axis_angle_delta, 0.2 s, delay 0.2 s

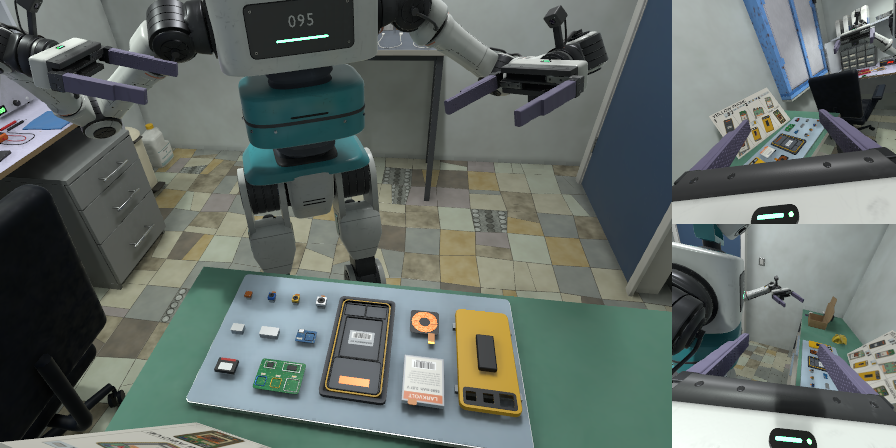R 226 -268 343, 28 93 -24, 96 -27 4, 128. L 421 236 294, 36 -93 -12, -92 -33 -20, 128. Base. Camera 989 -123 585, -77 15 -62, 23 97 -6

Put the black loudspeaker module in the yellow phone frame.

right position: 0.3 0.1 0.0; rotation: -0.22 0.90 0.37 0.2
left position: 0.2 0.1 -0.2; rotation: -0.13 0.99 -0.03 0.2
base: 3.7 0.2 6.8
